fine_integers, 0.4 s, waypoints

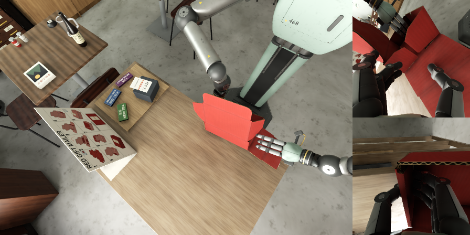R 491 -114 34, 23 17 -96, -8 98 16, 4, tips 0 -12 145, 23 10 143, 0 9 145, -23 8 143. L 509 152 128, 6 -84 -55, -48 46 -75, 56, tips 0 46 145, 23 -75 146, 0 -27 147, -23 -28 147. Base. Camera 865 -19 894, -24 -28 -93, -64 77 -6
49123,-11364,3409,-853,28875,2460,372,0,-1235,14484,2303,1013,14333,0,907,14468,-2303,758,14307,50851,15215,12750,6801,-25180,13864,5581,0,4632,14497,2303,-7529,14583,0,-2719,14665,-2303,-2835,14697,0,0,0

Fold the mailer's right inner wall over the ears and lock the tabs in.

49136,-11061,3545,-848,28939,2490,0,0,1461,12884,2303,304,14012,0,-236,13980,-2303,-238,13908,51843,10139,12922,2576,-28085,14420,3678,0,3478,14488,2303,-7391,14646,0,-1874,14669,-2303,-1880,14699,-7,-8,-2
